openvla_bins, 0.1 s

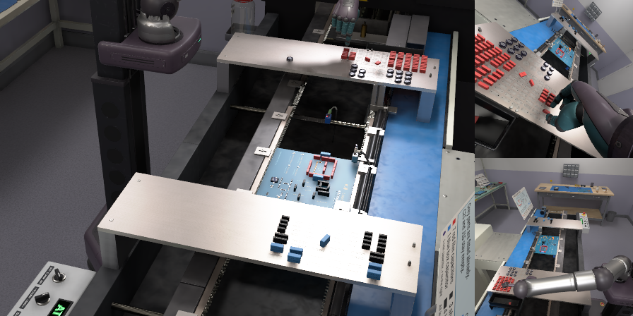R 351 -375 2164, -2 84 54, -28 52 -81, 5, tips 15 32 125, 16 62 125, 7 43 74, -10 40 66, -21 39 59. Base. Camera 1196, 1 -82 -57

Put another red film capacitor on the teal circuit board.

128 128 128 128 128 128 14 128 128 128 128 128 128 128 128 128 128 128 128 128 128 128 128 128 128
